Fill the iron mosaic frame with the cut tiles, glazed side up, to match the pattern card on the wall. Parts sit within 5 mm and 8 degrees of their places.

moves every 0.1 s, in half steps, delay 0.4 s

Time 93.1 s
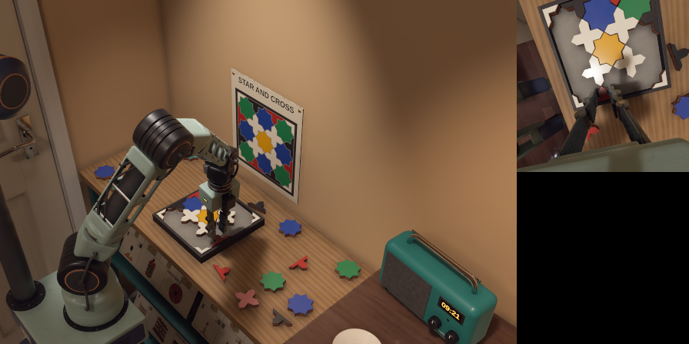C538 R471793559491599510575500566027e453667489

R594500464495502496500
R601500460495502496500
R605500458494502494500
R605502458494502494500
R601506460494502494500
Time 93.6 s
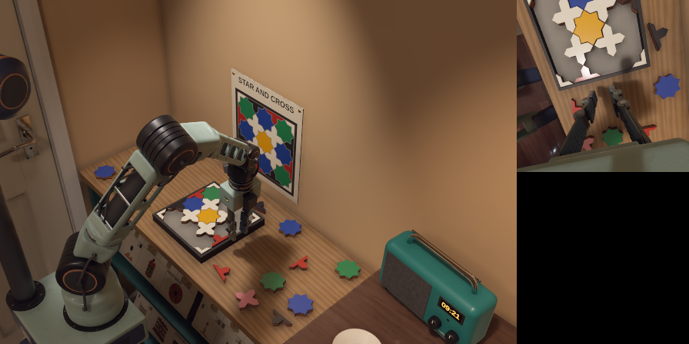C538 R488790552494600508575500566030e456668485

R598510462494500494504
R583514468495500496500
R568516474495502496500e532534496
R549518482
R533516486
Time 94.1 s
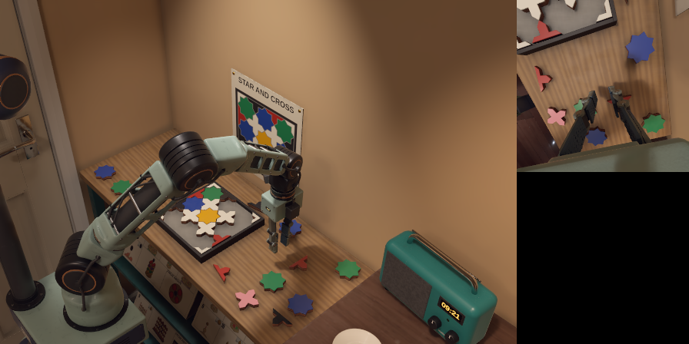C538 R519791540498600502576500565031e468677482

R518512495
R506508499
hold
R500502500499500498500
hold
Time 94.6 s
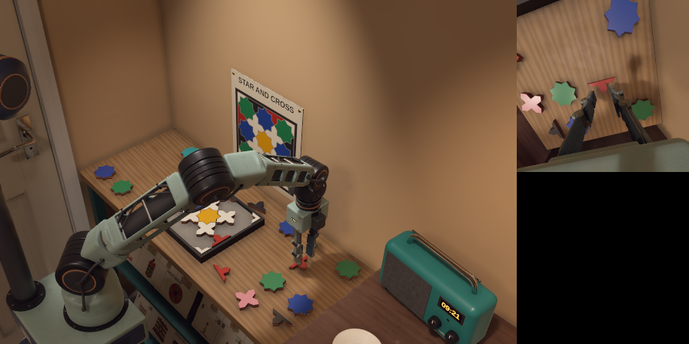C538 R531796535499600500576501565034e474684481

hold
R499510498
R497522499500502500500
R498528501
R498526501
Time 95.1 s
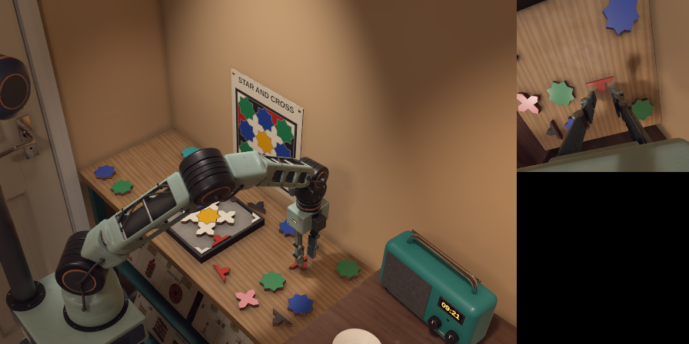C538 R531796535500600500576500565034e474684482

R499520498
R500514500
hold
R500502500500502500477
hold
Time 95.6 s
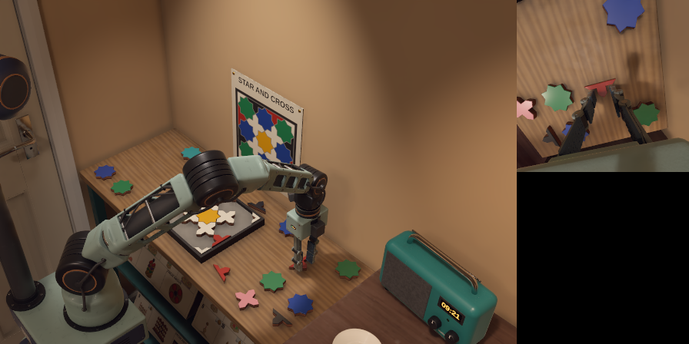C538 R531802535500600500577500564034e476686482

hold
hold
hold
hold
R500498500
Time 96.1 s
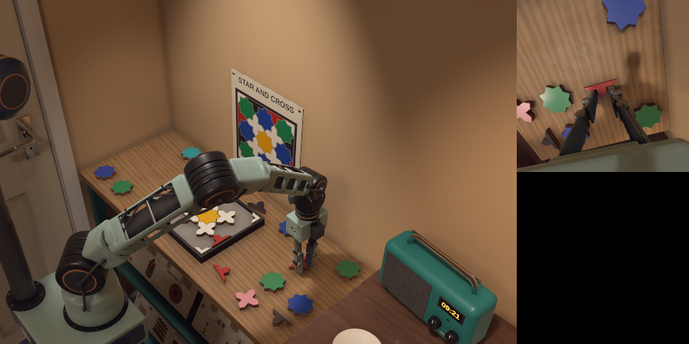C538 R531803535500600500577500563020e476687483

R500486500
R500474500
R496464505500502500500
R491458512500508500500
R478460526500520500500
R465466540500532500500
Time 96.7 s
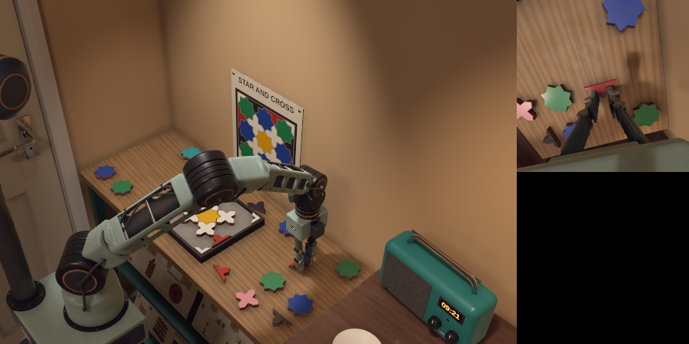C538 R531801535500600500577500563019e475686482

R449474557501546502500
R438480573501560502500
R426490586500572500500
R422496591500576500500
R420500594501580502500
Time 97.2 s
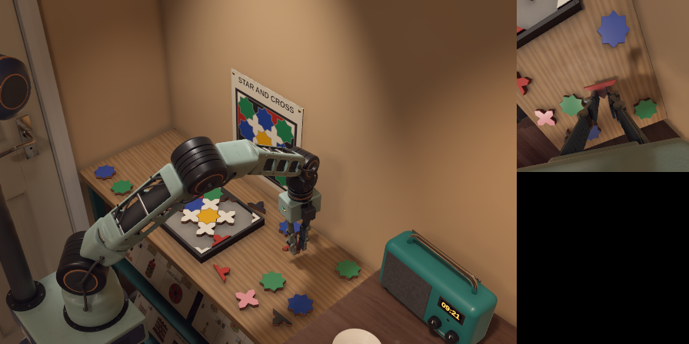C538 R523791544500600500590500543019e468679487

R422500591501580502500
R422500591501578502500e469500560
R428502585501570502500e473504554
R436510574501562502500e476508552
R446516564500550500500
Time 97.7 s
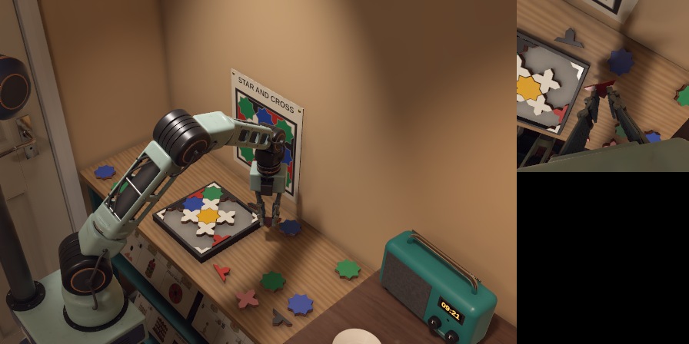C538 R502789569500600499596500471019e458675506

R461518545502532499500
R478516526503518501500
R487512514503510501500
R497508506
R499504503
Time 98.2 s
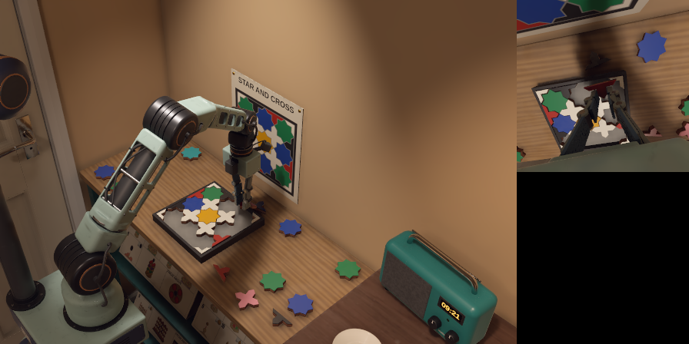C538 R487792587500600499571499430019e453677518

hold
hold
R499504498
R499510498
R500514500
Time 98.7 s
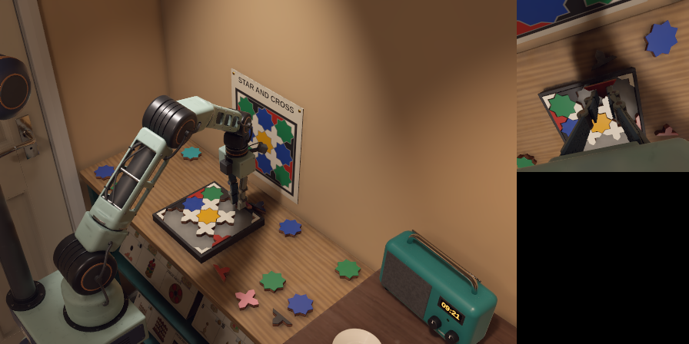C538 R485794589500600500566500425019e452678521

R500518500
R500518500
R500516500
R500510500
R500506500
hold
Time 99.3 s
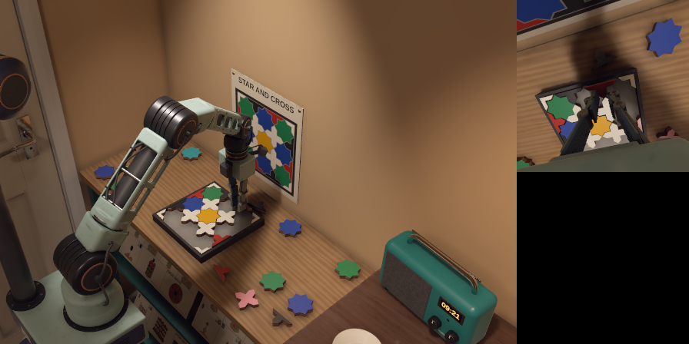C538 R484797589500600500566500425019e452679522

hold
R500502500500500500510
R500502500500500500507
hold
hold
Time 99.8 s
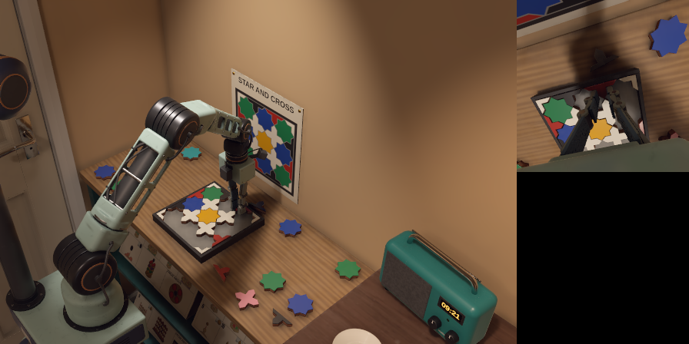C538 R484800589500600500567500425019e453680522

R500492500
R500480500
R504468498
R509460495
R520466491498500501512
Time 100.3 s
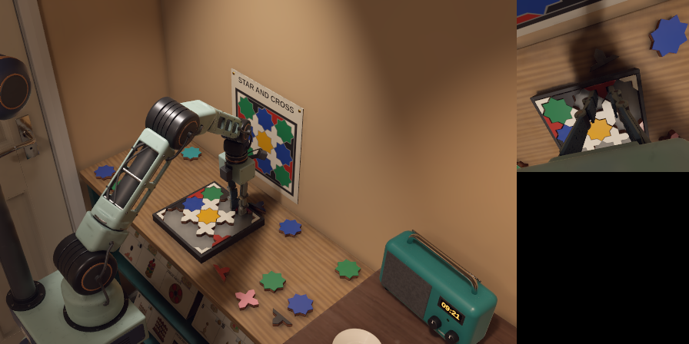C538 R484800589500600500566500425027e453680522

R537478484
R558490477500502500525
R574498468
R585502464500502500521
R595508461
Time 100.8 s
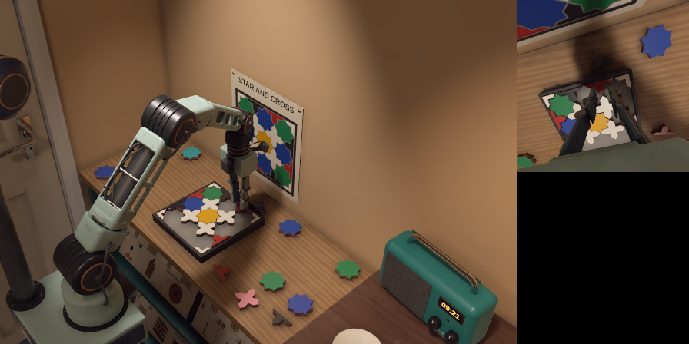C538 R487792588500600500567500425027e452677520

R592512463500502500521
R578516468
R560518476
R541518484
R522514490
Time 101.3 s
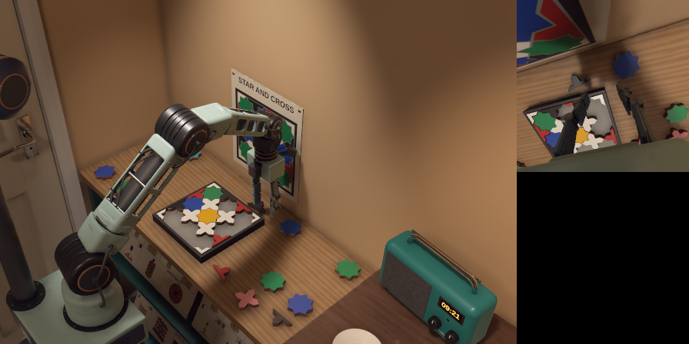C538 R510792579500600499565500424067e462684515

R511512494
hold
hold
R500500500
hold
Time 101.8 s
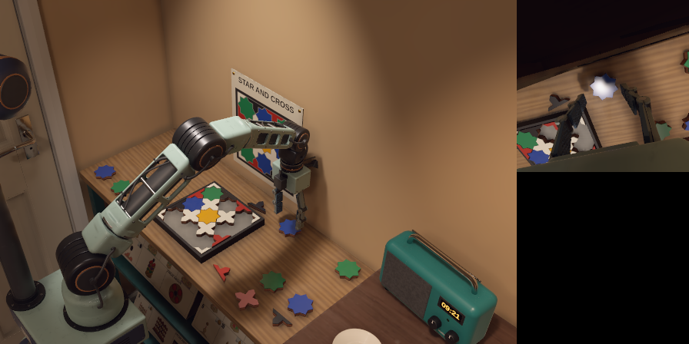C538 R522796574499600499565500424078e468689515

hold
R501510502
R501520502
R503524501e512512498
R502522499e512512498
R502516499
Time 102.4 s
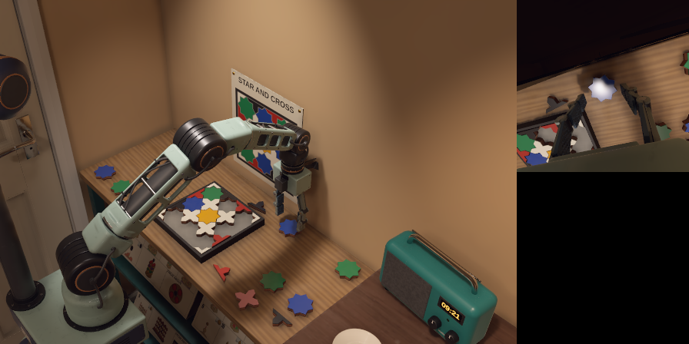C538 R523797573500600500565500424078e468689515

R500510500
hold
R500502500
R498500501500500500477
hold
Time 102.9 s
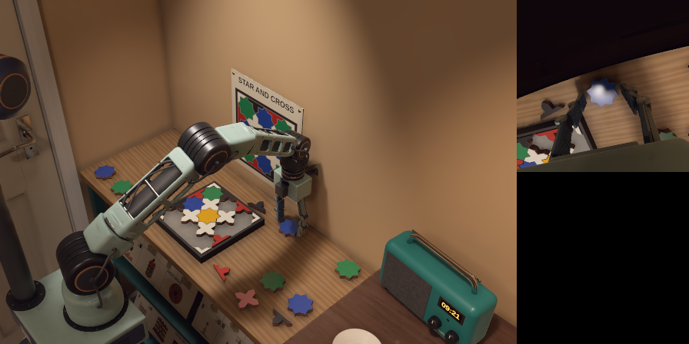C538 R523802573500600499565500424078e470692515

R500500500
hold
hold
hold
R500504500
